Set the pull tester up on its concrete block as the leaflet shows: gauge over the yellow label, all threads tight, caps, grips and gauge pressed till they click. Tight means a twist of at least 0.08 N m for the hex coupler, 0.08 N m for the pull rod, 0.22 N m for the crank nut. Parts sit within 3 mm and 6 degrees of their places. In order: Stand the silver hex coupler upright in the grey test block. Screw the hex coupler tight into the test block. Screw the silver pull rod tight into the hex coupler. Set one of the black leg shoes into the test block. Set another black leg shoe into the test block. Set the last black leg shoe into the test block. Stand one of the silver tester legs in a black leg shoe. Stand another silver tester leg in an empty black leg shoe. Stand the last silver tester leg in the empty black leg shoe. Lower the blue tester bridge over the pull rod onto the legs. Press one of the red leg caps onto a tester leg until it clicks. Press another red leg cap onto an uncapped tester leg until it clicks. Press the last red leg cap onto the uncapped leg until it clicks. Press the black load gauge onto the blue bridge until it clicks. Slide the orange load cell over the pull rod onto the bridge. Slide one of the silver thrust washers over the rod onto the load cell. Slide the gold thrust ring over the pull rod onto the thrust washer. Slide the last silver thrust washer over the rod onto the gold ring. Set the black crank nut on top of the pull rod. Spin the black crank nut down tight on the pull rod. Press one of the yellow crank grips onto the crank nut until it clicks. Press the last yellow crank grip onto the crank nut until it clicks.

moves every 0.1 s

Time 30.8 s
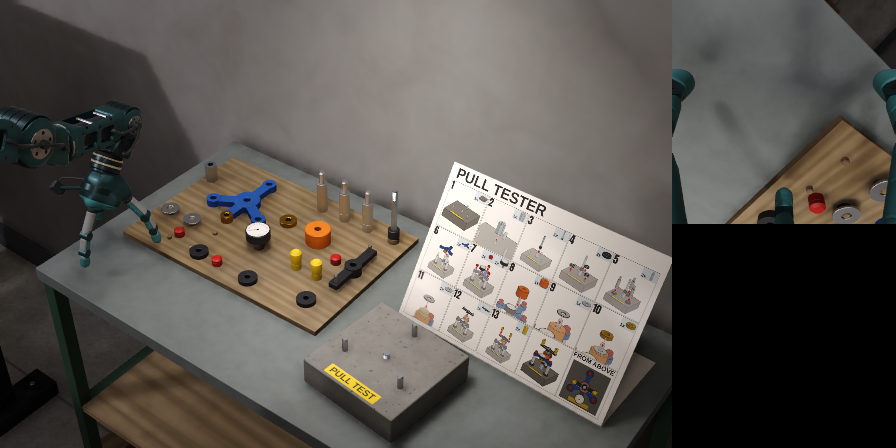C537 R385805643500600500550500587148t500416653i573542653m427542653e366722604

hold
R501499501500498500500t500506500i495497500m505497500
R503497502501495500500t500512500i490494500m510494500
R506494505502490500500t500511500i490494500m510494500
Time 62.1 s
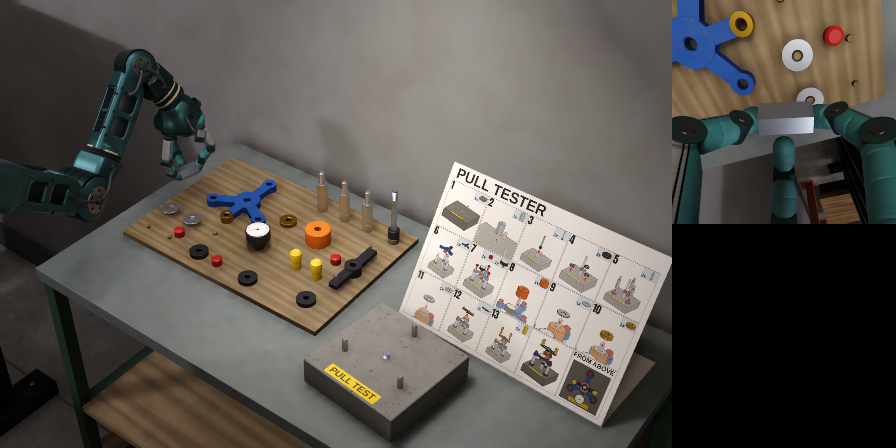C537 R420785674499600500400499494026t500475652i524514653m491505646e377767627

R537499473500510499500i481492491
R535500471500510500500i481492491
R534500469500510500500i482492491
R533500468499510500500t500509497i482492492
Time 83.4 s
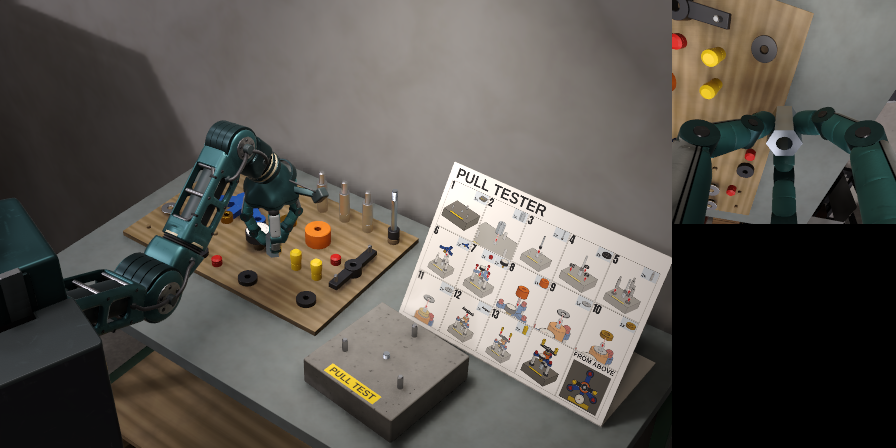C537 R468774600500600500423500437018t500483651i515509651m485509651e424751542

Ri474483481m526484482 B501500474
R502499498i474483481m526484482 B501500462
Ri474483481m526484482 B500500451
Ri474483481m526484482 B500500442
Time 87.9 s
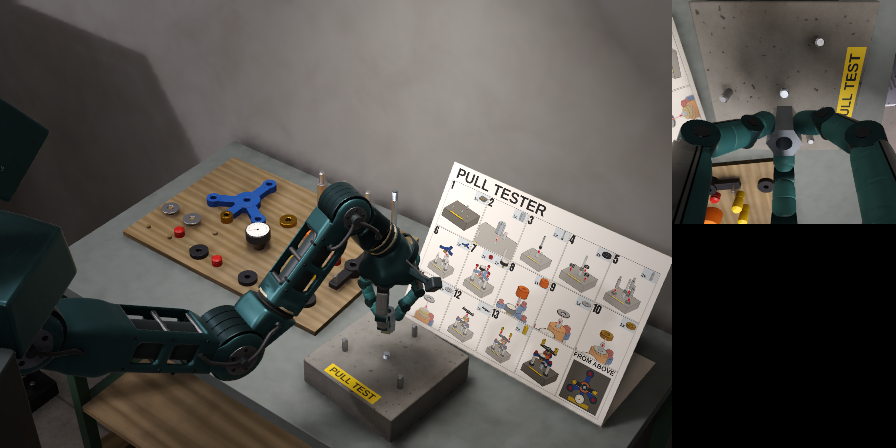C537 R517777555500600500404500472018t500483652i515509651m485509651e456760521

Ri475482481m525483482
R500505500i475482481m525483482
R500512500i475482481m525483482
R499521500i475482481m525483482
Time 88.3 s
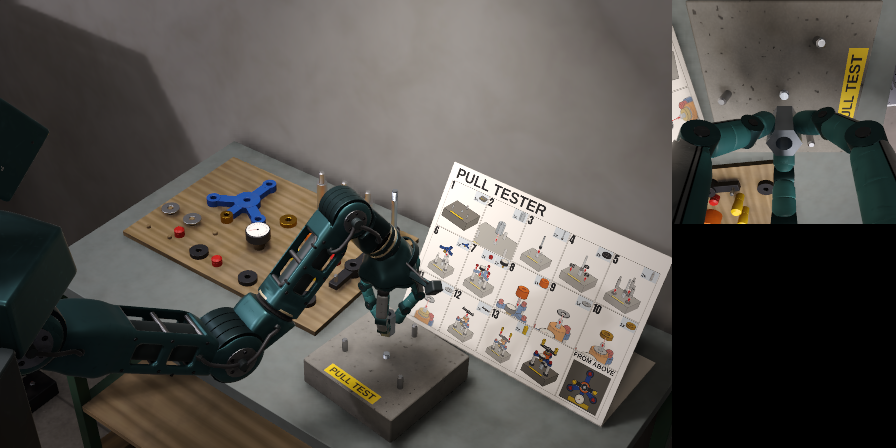C537 R517780555500600500404500472018t500483652i515509651m485509651e456761520

R499525499500501499500i475482481m525483482
R500523499i475482481m525483482
R500517500i475482481m525483482
R500512500i475482481m525483482
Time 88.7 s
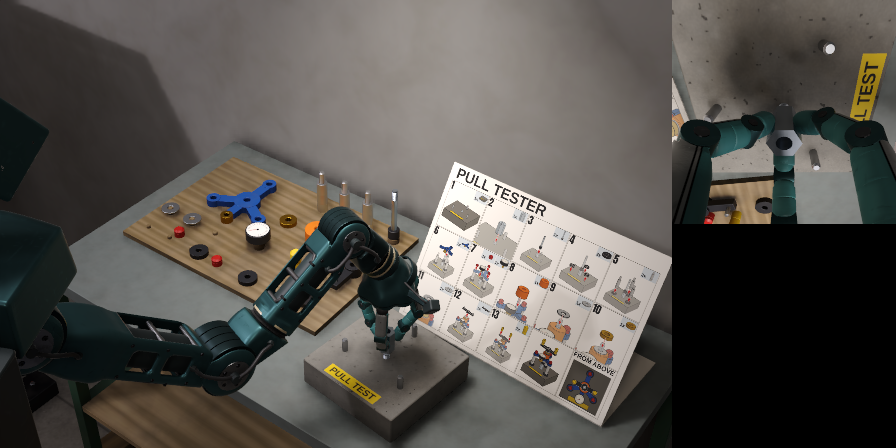C537 R517788554501600500404501473018t500483652i515509651m485509651e453766518

R500510500i475482481m525483482
R500507500500508500500i475482481m525483482
R500503500500520500500i475482481m525483482
R499501500500531500500i475482481m525483482
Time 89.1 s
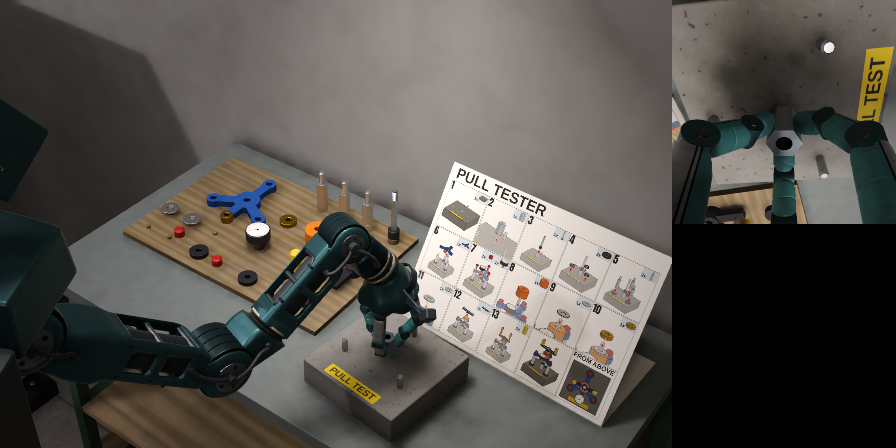C537 R517792554501600500402501481018t500483652i515509651m485509651e452766519

R499501500500538500500i475482481m525483482
R499501500500542500500i475482481m525483482
R499501500500543500500i475482481m525483482
R499501500499540500500i475482481m525483482
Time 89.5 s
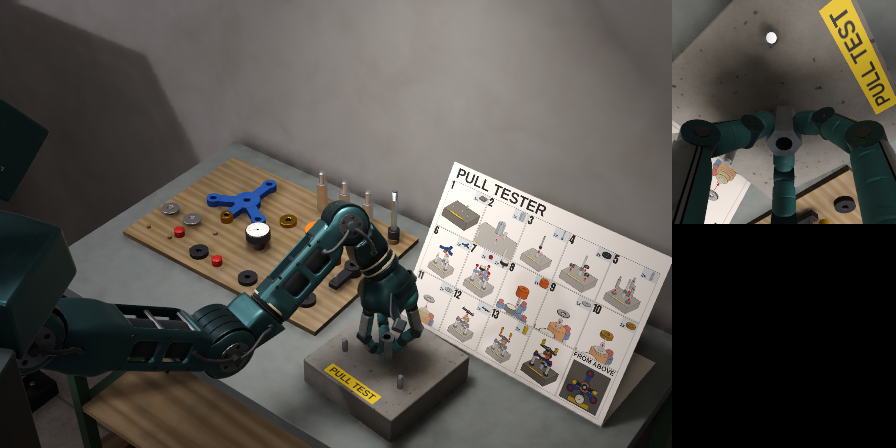C537 R517792554501600500410501543018t500483652i515508651m485509651e453761525

R499501500499533501500i475482481m525483482
R500499500499521501500i475482481m525483482
R500497500500509500500i475482481m525483482
R499496500i475482481m525483482
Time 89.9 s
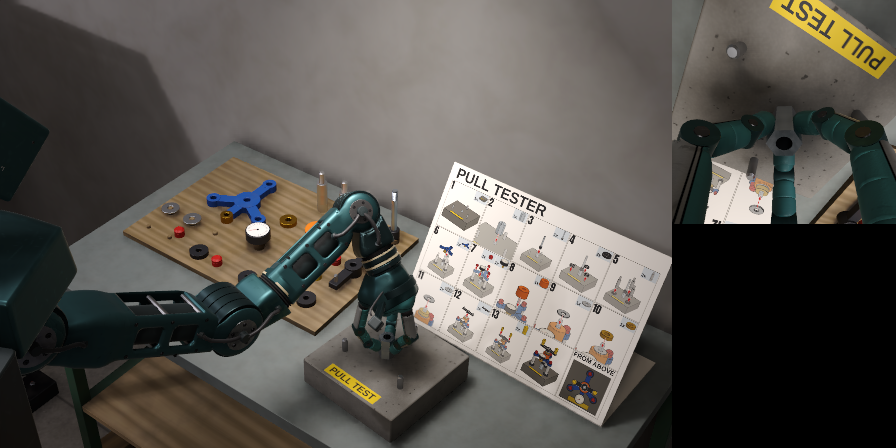C537 R517792554501600499429501570018t500483652i515509651m485509651e455754528

R499496500500500500500i475482481m525483482
Ri475482481m525482482
Ri475482481m525482482
R499497499t500519490i477483483m523484484
Rt500509496i489492494m511492494
Rt500499500i500500501m500500501
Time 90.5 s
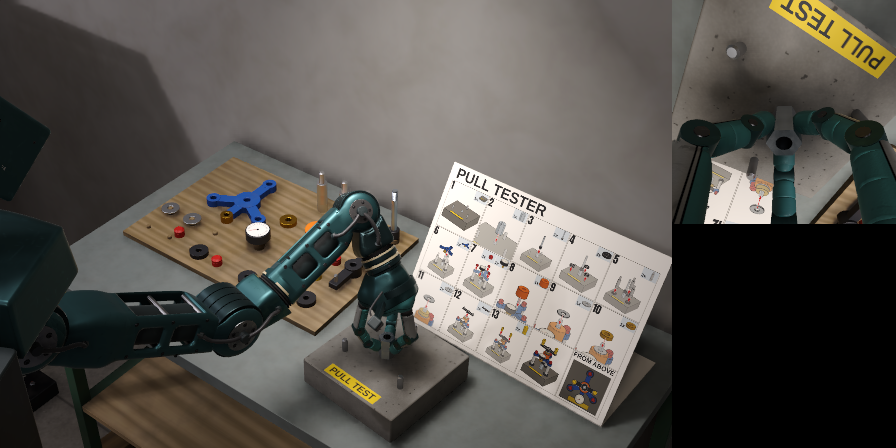C537 R517792554501600499429501570018t500483652i515509651m485509651e455754528

Rt500499500i501500500m499500500
Rt500499499i501501499m499501499
R500499500t500498500i501501499m499501499
Rt500497499i503502499m498501499
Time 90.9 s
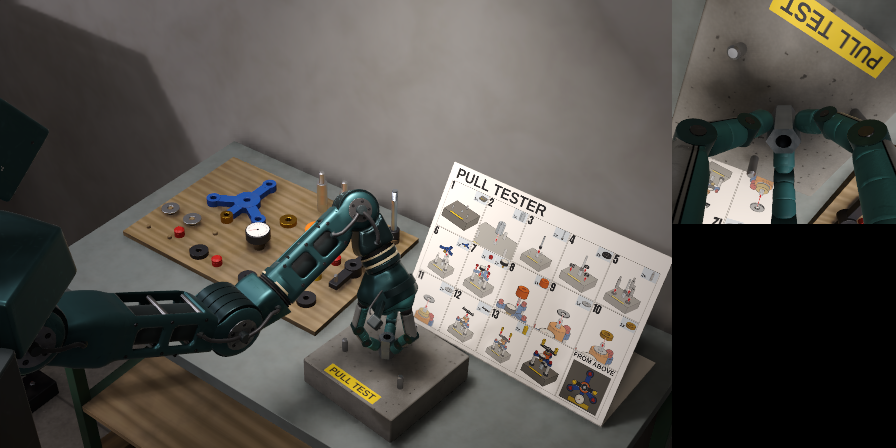C537 R517791554501600499429501570023t500480652i517510652m482510652e455754528

Rt500495500i504503500m496502500
hold
Rt500497501i503502501
Rt500498501i503501501m498501501
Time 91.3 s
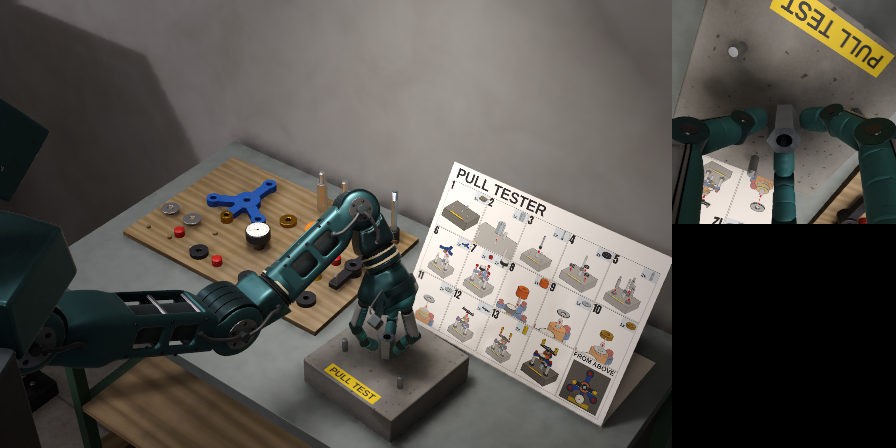C537 R517791554501600499429501570032t500476652i521512652m479512652e455754528

R500499500500494500500t500492501i507504501m494504501
R501498501500485500500t500493500
R502497502500476500500m495503500
R502497503500471501500
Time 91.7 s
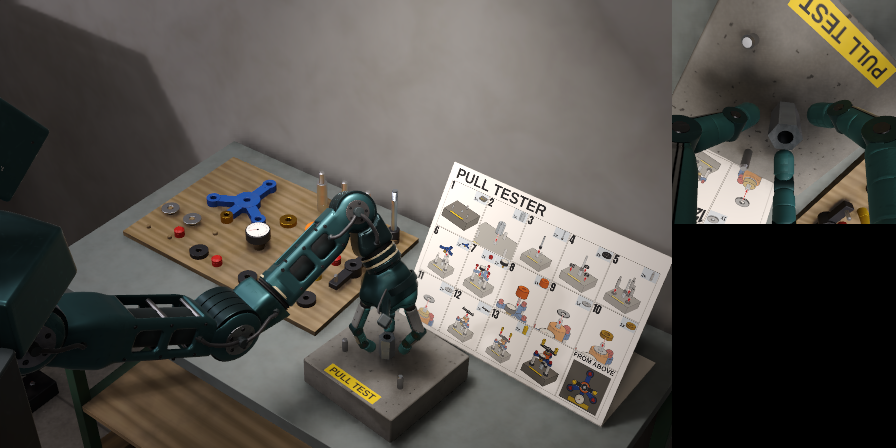C537 R518790555501600499416501555046t500468653i527516653m473516653e454757527

R502497503501472501500
R503498502501475500500
R503499503501484500500
R503499504500493500500
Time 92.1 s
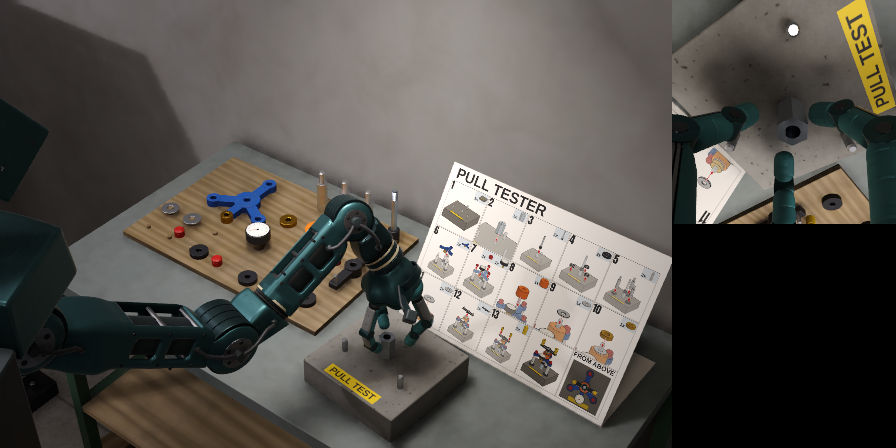C537 R519789556500600500403500525048t500468652i528516653m472516653e454760524

R500499507
R497500510
R496500513
R499500513
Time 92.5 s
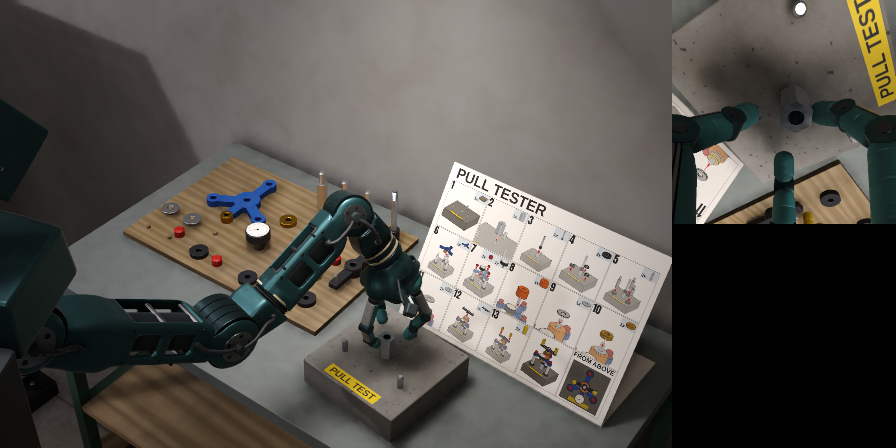C537 R518789560500600500402500522049t500468652i529517653m472516653e454758526

R503500513i499499499
R507500512
R511500510i497498499
R514500506i496498499
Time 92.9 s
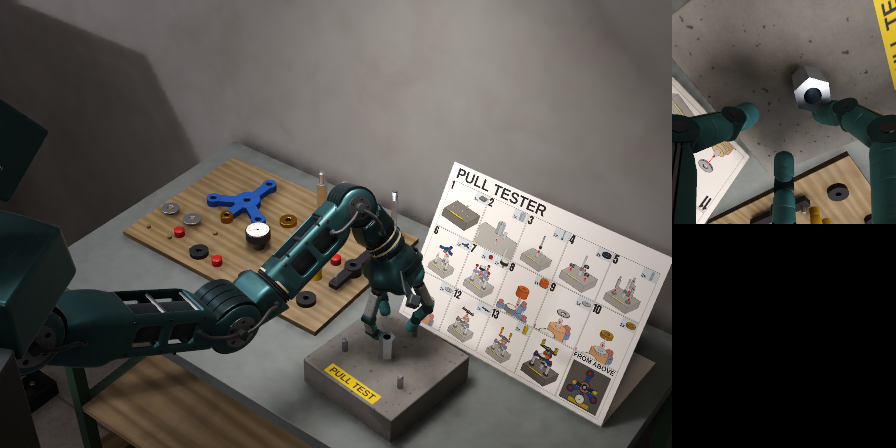C537 R520789565500600499402500522049t500468652i530517653m472516653e455753529

R515500501i496498499
R516499495
R514500489
R511502485
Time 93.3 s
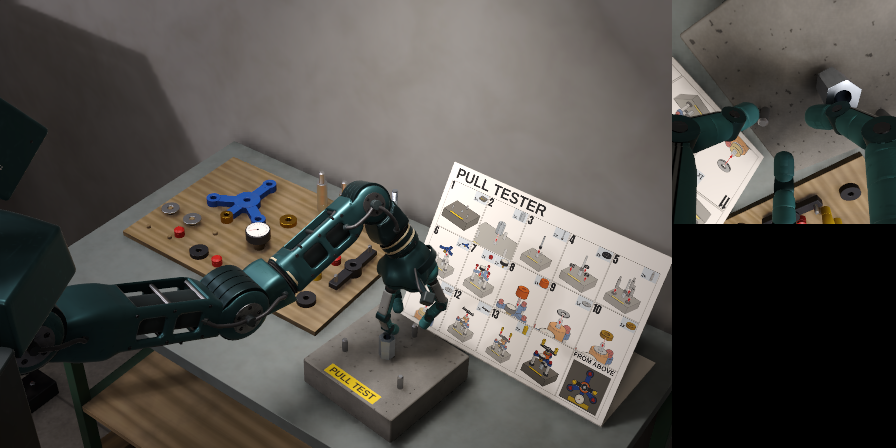C537 R526789565500600500402500522045t500468652i524514651m472516653e458748529

R506502483i503502501
R500502483i505503502
R494502486i506503502
R491502488i506504502
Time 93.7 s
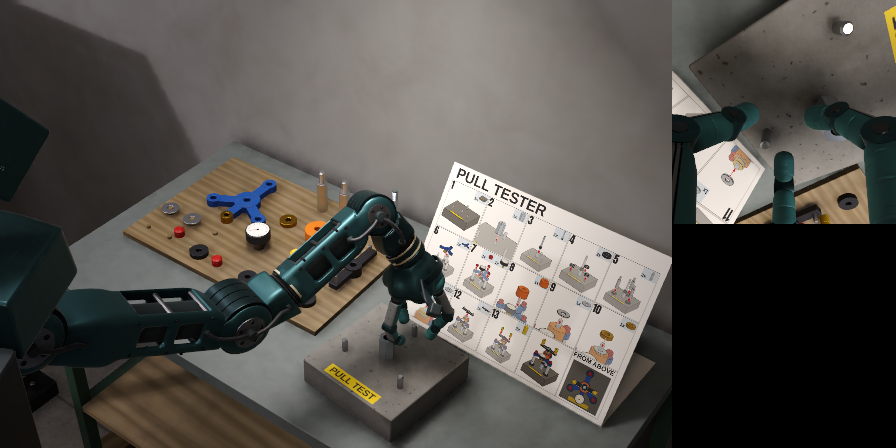C537 R527789558500600500402500522045t500468652i524514651m472516653e459752526

R488501491i507504502
R486501495
R485500500i504502501
R486500504i501501500
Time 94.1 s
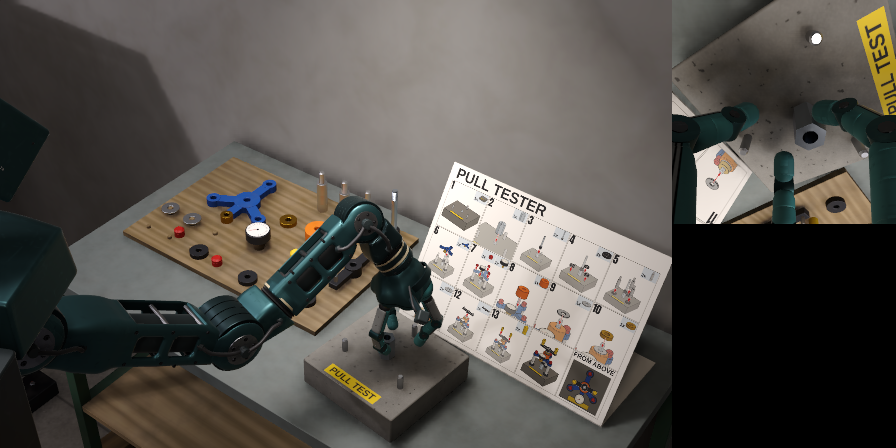C537 R522789556500600500402500522050t500468652i530518653m472516653e455758524

R489500508i498499499
R492500510
R496499512
R499499513
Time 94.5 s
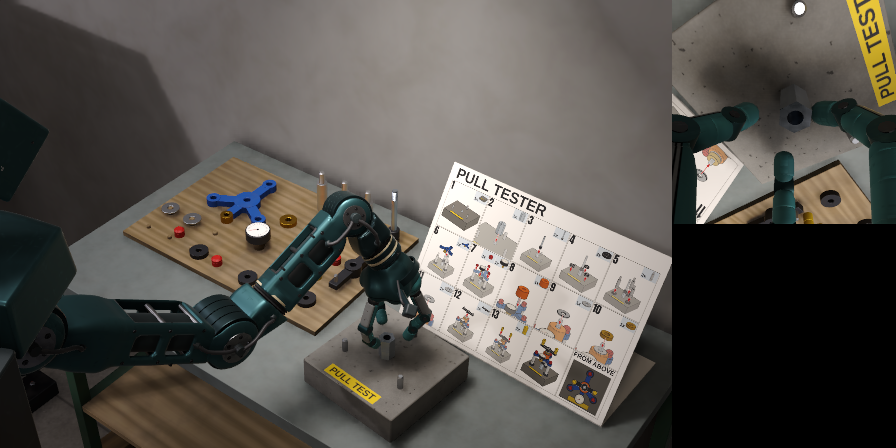C537 R518789560500600500402500522049t500468652i529517652m472516653e453758526

R503500513i499499500
R507500513
R511500510i497498500
R513501505
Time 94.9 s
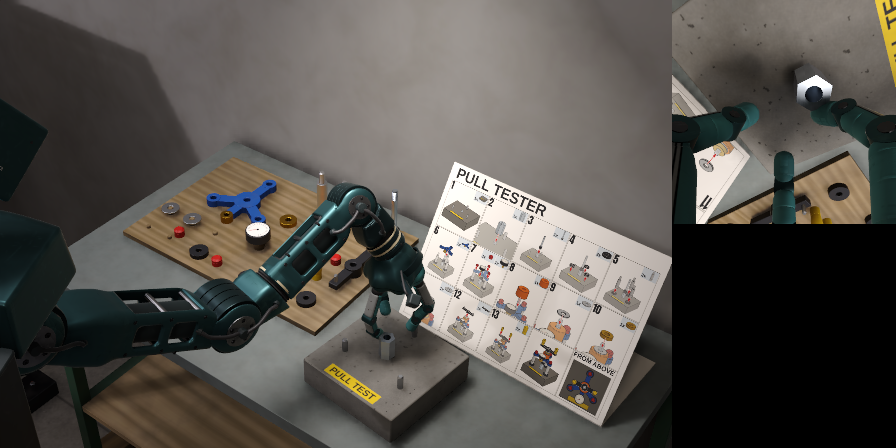C537 R520789565500600499402500522049t500468652i529517653m472516653e455753529

R515500500i498499500
R515499496
R514500489
R511502485
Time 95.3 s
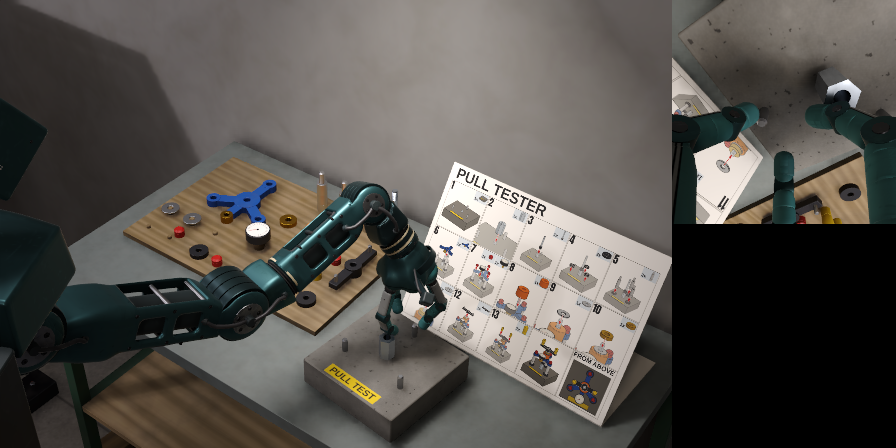C537 R525789565500600500402500522045t500468652i525514652m472516653e458748529

R506502483i504502501
R500502484i506503501
R495502486i507504501
R491502488
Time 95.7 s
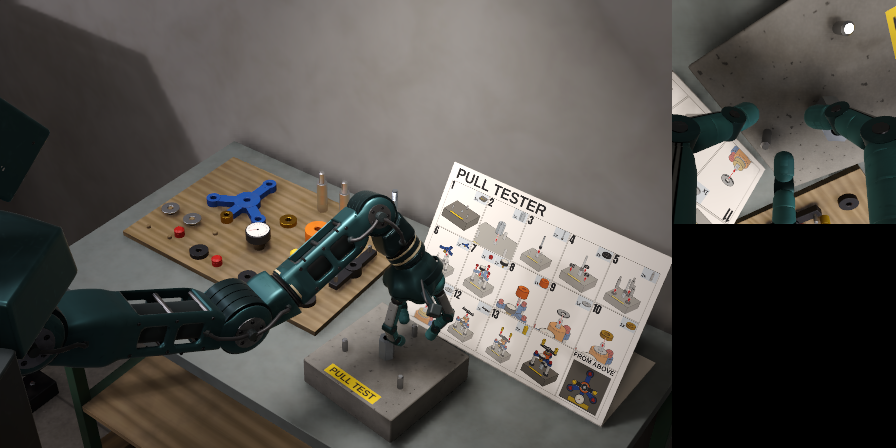C537 R527789558500600500402500522045t500468652i525514651m472516653e459752526

R487501492i507504502
R486500495
R486500500
R486500504
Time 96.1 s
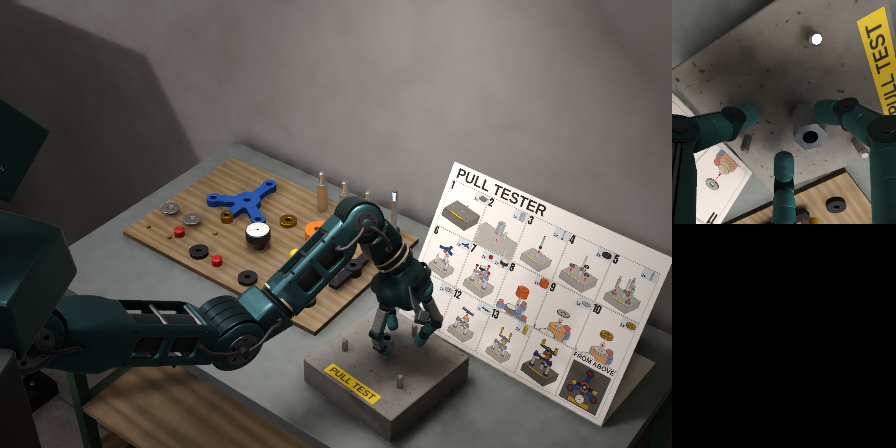C537 R522790556500600500402500522050t500468652i531518653m472516653e455758524

R489500508i498499499
R492500510i497498499
R496500512
R499500513
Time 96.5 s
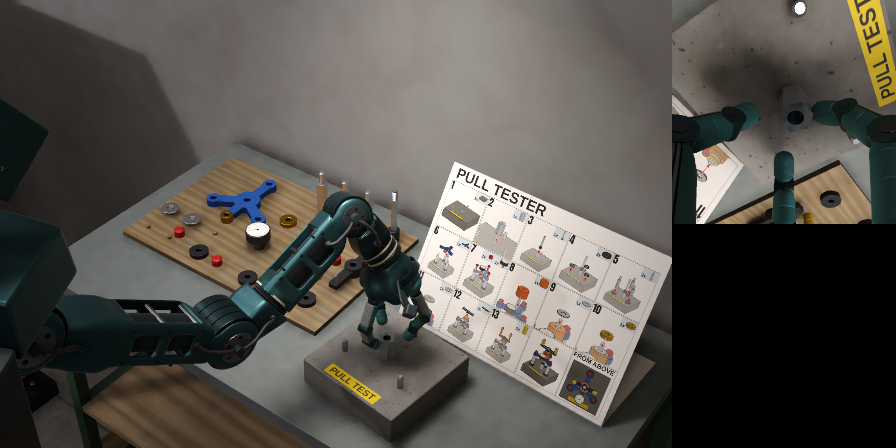C537 R518790560500600500402500522049t500468652i529517653m472516653e453758526

R503500513
R507500513i498499500
R511499510
R514500506
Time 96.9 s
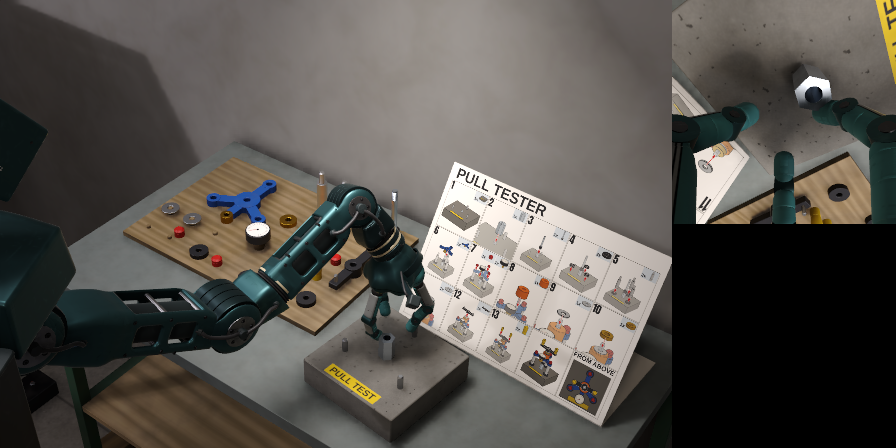C537 R520790564500600499402500522050t500468652i530517653m472516653e455753529

R515500500i496498499
R515500495
R512501493
hold
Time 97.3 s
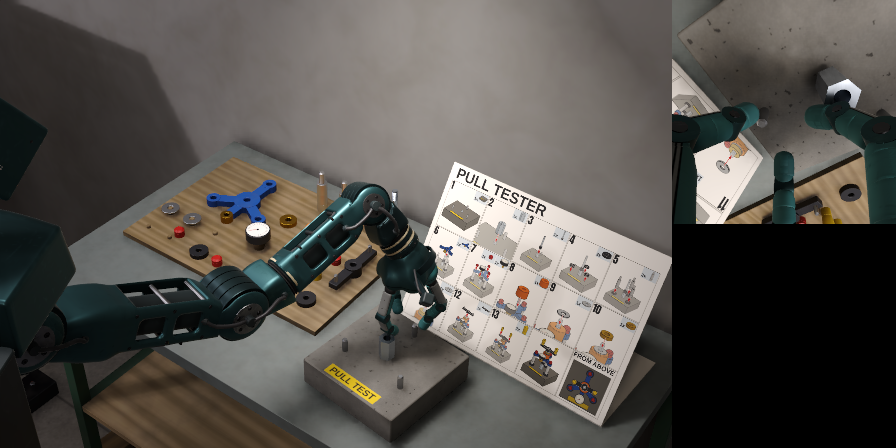C537 R525789565500600500402500522045t500468652i524514651m472516653e458748529

Ri503502501
Ri504502501
Ri505503502
R500502498i506503502
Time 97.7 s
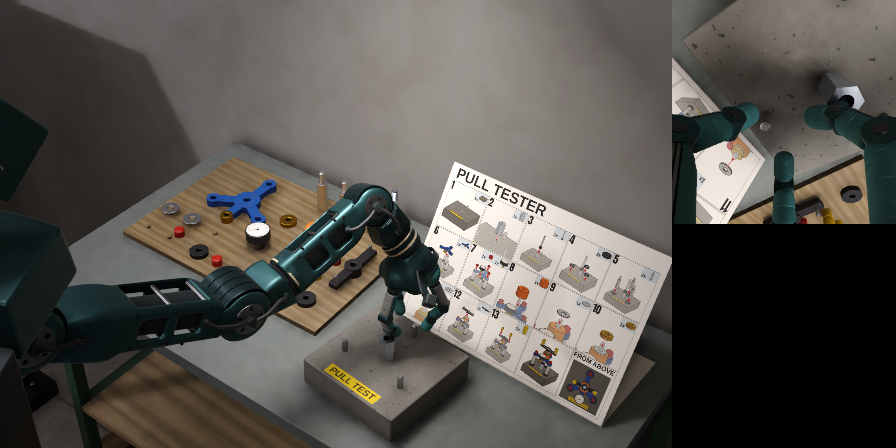C537 R526789565500600500402500522045t500468652i524514651m472516653e458748529

R502502494i506504502
R504502489i507504502
R504502484i508505502
R500502483i509505502
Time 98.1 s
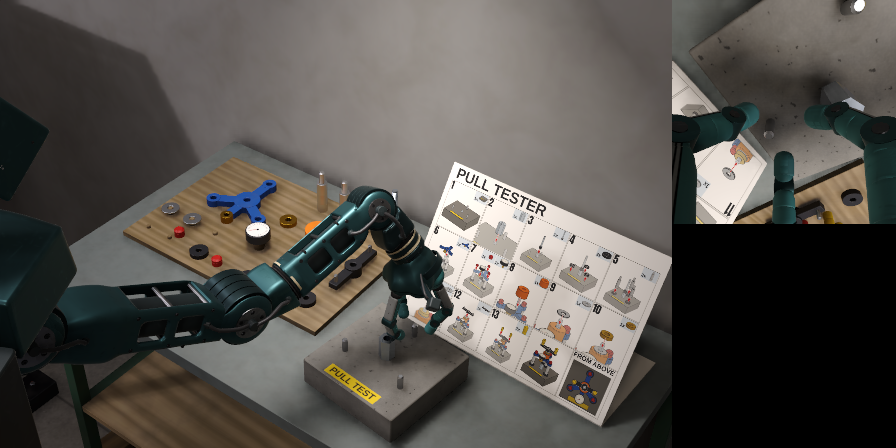C537 R528789561500600500402500522045t500468652i524514652m472516653e459749527

R495502485i509505502
R490502487i509505502
R487501492
R485500496
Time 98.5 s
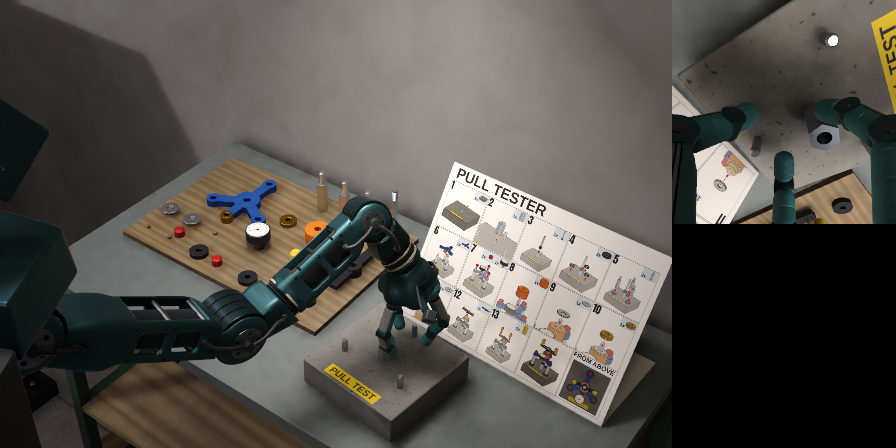C537 R525790556500600500402500522051t500468652i532519653m472516653e457755524

R486500500i497498499
R488501503i495497499
R490500507i495497499
R491500511
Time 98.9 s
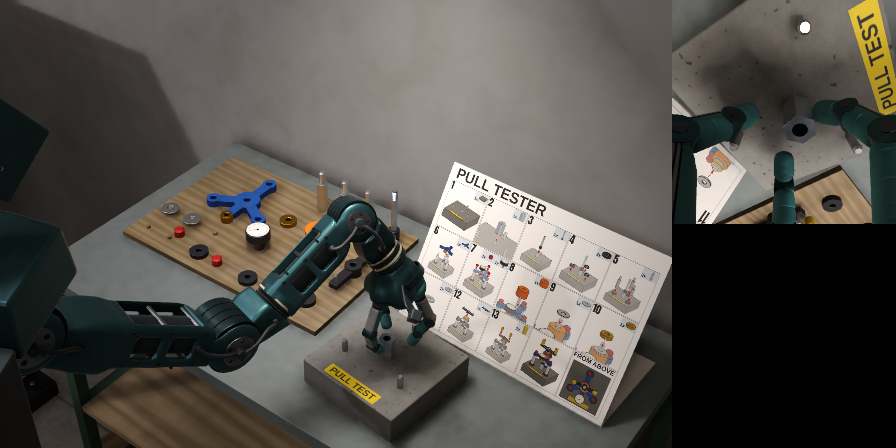C537 R520790557500600500402500522050t500468652i530518653m472516653e454759525

R494499513
R498500513
R504500513
R508500512i498499499
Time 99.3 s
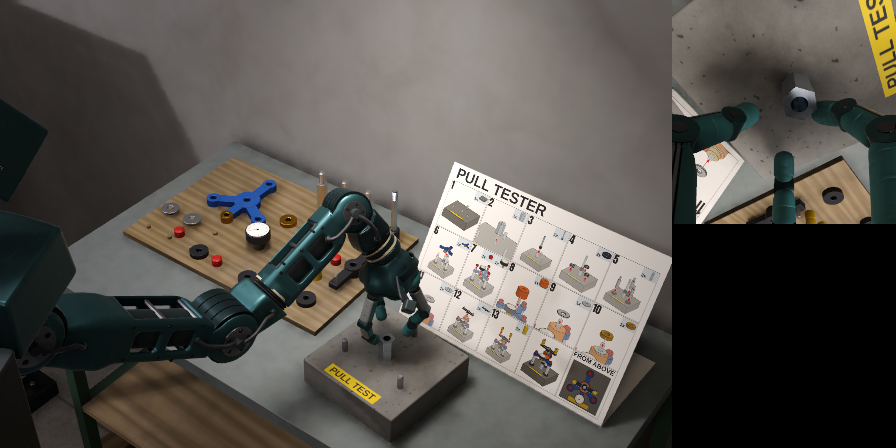C537 R518790563500600500402500522049t500468652i529517653m472516653e454756528

R511500509
R513500505
R515500500i498499500
R516499495i498499500
